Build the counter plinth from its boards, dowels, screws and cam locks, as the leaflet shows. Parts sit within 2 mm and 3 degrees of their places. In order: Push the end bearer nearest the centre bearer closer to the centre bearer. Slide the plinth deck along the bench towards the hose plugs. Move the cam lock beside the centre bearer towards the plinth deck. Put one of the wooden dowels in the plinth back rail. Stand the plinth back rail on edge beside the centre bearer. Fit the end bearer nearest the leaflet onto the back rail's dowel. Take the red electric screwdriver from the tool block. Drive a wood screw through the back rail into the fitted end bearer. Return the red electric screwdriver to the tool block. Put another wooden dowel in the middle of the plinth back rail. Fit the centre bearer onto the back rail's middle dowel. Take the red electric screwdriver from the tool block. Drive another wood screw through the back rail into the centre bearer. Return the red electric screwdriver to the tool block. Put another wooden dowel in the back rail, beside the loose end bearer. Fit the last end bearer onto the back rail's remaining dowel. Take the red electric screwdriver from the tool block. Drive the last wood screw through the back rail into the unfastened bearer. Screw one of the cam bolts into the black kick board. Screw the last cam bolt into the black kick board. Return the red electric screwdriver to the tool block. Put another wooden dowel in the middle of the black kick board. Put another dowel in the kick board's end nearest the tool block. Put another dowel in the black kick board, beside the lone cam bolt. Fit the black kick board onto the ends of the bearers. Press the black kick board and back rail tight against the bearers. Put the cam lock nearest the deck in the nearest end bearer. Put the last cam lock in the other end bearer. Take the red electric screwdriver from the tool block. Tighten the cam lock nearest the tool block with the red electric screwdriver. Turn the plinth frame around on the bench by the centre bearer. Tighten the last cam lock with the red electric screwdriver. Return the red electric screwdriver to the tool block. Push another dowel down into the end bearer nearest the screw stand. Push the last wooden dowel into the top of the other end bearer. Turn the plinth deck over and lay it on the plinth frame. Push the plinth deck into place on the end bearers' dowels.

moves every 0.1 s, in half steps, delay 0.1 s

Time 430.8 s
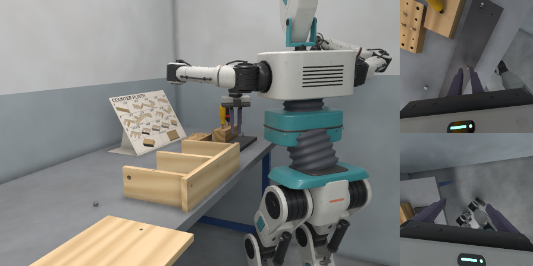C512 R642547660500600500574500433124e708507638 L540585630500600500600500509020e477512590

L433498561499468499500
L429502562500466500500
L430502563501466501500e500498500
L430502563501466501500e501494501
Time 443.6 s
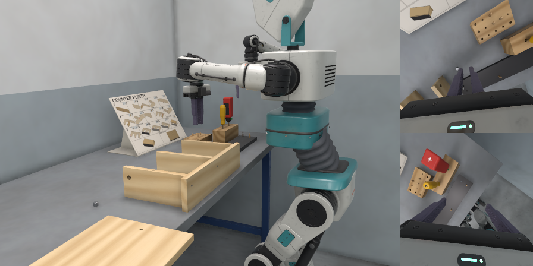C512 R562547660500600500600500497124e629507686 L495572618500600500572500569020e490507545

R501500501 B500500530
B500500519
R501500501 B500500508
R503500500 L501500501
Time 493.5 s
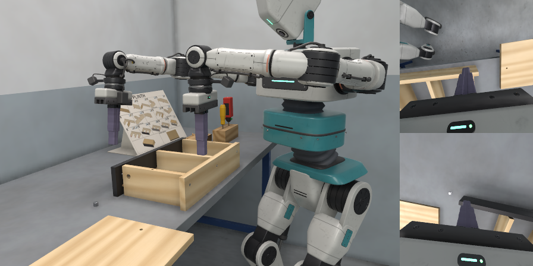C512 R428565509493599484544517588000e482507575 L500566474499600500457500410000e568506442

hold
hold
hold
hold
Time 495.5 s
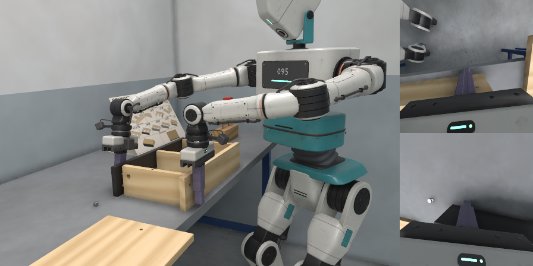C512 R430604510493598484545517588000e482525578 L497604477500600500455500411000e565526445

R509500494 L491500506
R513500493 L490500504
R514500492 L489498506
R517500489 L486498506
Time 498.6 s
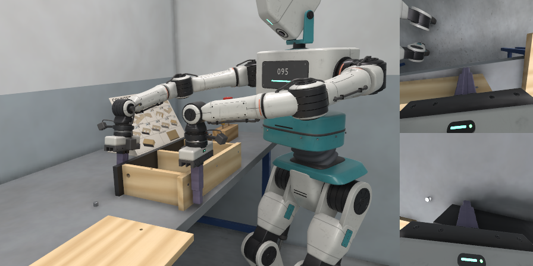C512 R431604512493598484545517588000e481525580 L497603476499600500455500411000e565525445

R484488510
R491492506
L500500500
hold
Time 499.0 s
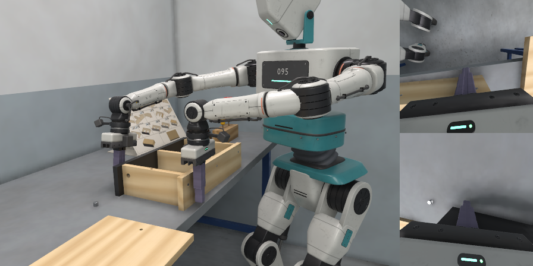C512 R428601513493598484545517588000e481524580 L498602476499600500455500411000e565525444

R500500500
R503500506 L507498501
R522498543506500497500 L542494503504500499500
R544496581510502496500 L582490506507500496500
R553494596511502494500 L600488510509502494500
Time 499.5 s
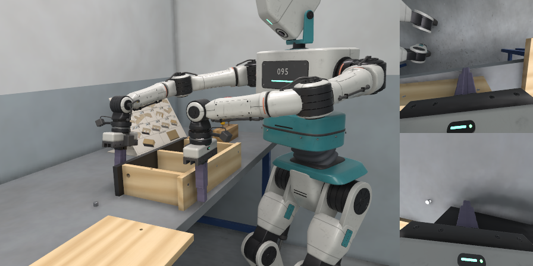C512 R430601517494599486545515588000e480524585 L501602476500600501455501411000e568524442

R556496599511500492500 L600486516509502494500
R555496601511500492500 L595488530510500493500
R555496601511502492500 L587490548511500492500
R556496599511502492500e517482579 L569494572511500492500
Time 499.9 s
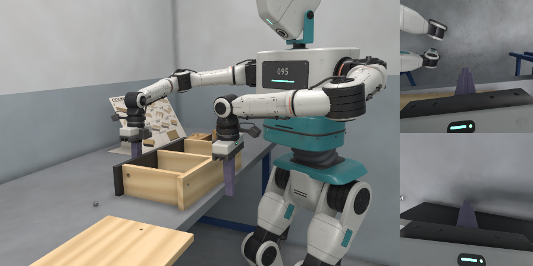C512 R442600538497600494546507589000e480521607 L522599480503600508455508411000e581524431

R556496599511500492500 L546496589510502493500
R556494599514500492500 L528496599510502493500e465508527
R555494598514502492500 L517498602510500496500e457504534
R555496598513502493500 L515500603510500496500e455510539
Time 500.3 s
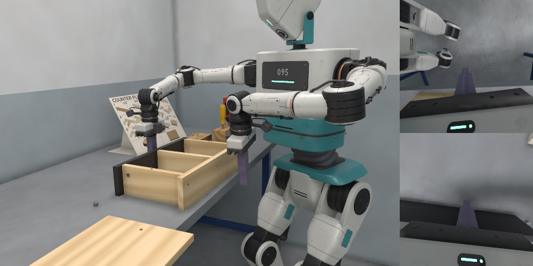C512 R455599563503600504547495588000e487517628 L534597502508598516455518413000e576526435

R555496601511500492500 L515500603509502494500e453518546
R553494599511500492500 L514500602509502494500
R551494591511502492500 L511500602510500496500
R532498555509502494500 L512500600510500496500
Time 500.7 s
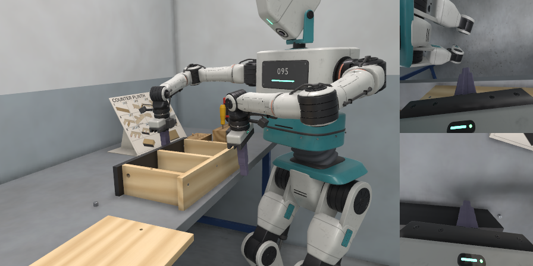C512 R465598582507599511547487587000e494516640 L537597522511597521454524414000e568529443

R510498518 L512498600510500496500
R501500501 L511498602510500496500
L512498595510500496500
L508500559
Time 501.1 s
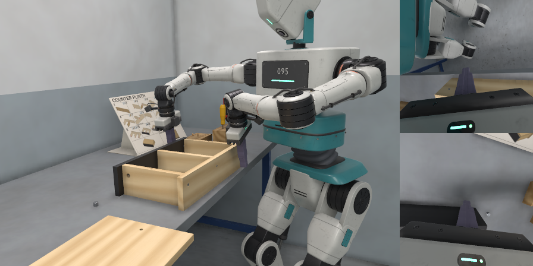C512 R470598589509599515547483586000e497516645 L539597547515595529455532417000e557534460

hold
R499500499 L500500500
hold
R500502500 L499502499
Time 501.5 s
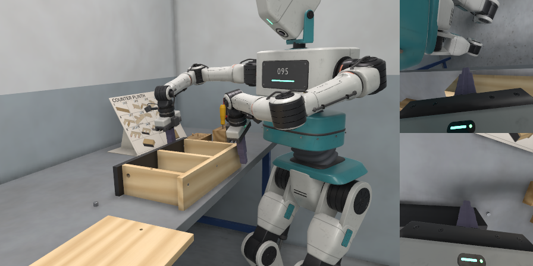C512 R469598589509598515547483586000e497516644 L540597552516594530456534417000e557534461

R503516497 L494516500
R507530493 L492530503
R510530493 L490530504
R510520493 L489522506
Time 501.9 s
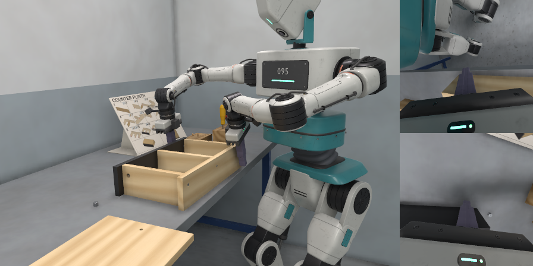C512 R470602588509598515547482586000e496517643 L539601552516594530456534417000e557537462

R510510493 L489510506
R510504493 L490502504
R509500494 L491500506
R510500496 L493500504
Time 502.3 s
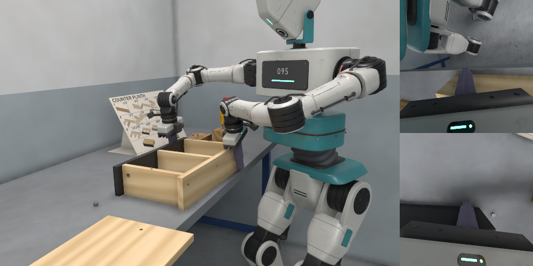C512 R472604587509598515547483586000e496518643 L537604553516594530456534417000e556537464

R513500493 L490500507
R516500490 L487500507
R520500489 L484500510
R523500486 L480500511
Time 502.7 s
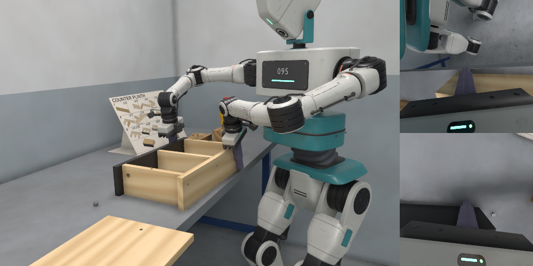C512 R472604587509598515548483586000e496518643 L537604553516594530455534417000e556537464

R526500486 L477500514
R528500483 L473500515
R530500482 L472500517
R531500480 L469500520
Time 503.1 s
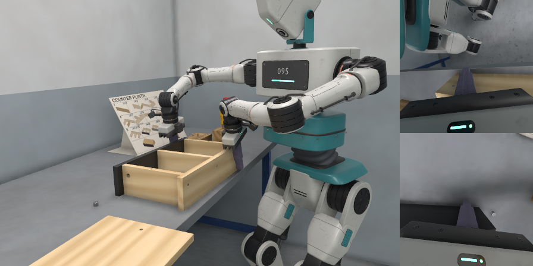C512 R473604587508598515548483586000e496518643 L536604553516594530455534417000e556537464

R533500482
hold
hold
R534500480 L467500515
L466500517
R537500480
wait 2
R528500483 L472500514
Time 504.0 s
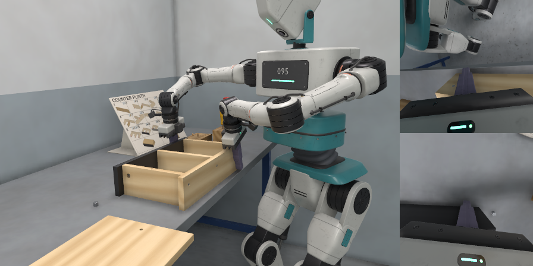C512 R473604586508598515549483586000e496518643 L536604554516594530455534417000e556537465

R521500487 L477500511
R514500492 L483500508
R509500494 L490500507
R500496497 L497500503
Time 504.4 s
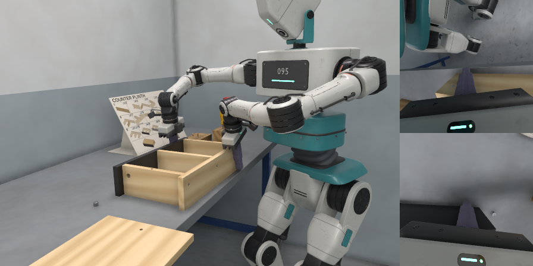C512 R473604586509598515548483586000e496518643 L536604554515594531455534417000e556537464

R493494501 L503500500
R484488507 L510496496
R483486511 L516492493
R490490507 L514490492
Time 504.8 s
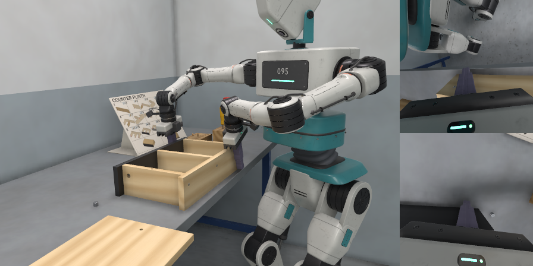C512 R470602588509598515547483586000e496518643 L538603553515594530456534417000e556537463

R496496501 L514490492
L510492493
hold
hold
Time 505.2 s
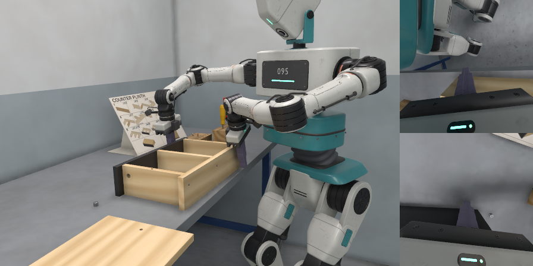C512 R470601588509598515547483586000e496517643 L540601552516594530456534417000e557536461

hold
R478498457494498503500 L480500466496500501500
R454496416491498506500 L459498428490500504500
R445496399490500507500 L451496411490500504500
R445496402489500506500 L452498412491500506500
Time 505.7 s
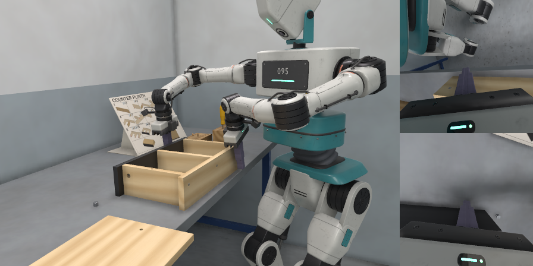C512 R465601579507599511547487587000e492518637 L536601544514595527455530416000e558534458

R445496402487500507500e465498431 L452498415490500507500
R445496402487500507500 L454496414489500506500
R444494401489500508500 L454496414489500506500
R447494401489500508500 L452496415489500506500
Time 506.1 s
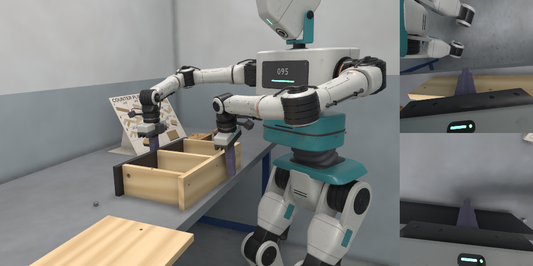C512 R453600557503600503547496588000e484518621 L525600525510597520454523414000e562530450

R448496402487500507500 L452498415489500506500
R445496402487500507500 L452498415490498507500
R445496402489500508500 L454496414490498507500
R445494402487498510500 L452496412489500506500
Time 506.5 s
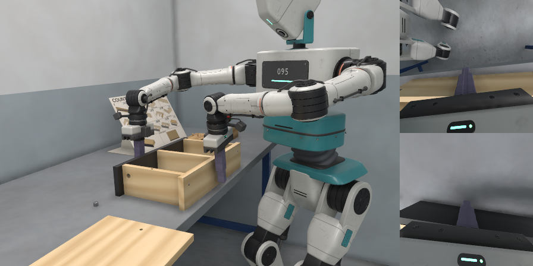C512 R440599532498600493547507588000e480521598 L514599504505599512454513412000e565525444

R445494402487498510500 L452496412489500506500
R448496411489500508500 L452496415489500506500
R468498445 L452496415489500506500
R487500482497500503500 L456496419491500506500
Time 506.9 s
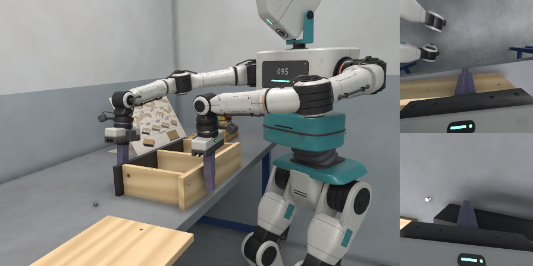C512 R429598512493599485546516587000e481522579 L503598484502600504453504412000e566523443

L475498452493500504500
L492500486
hold
hold
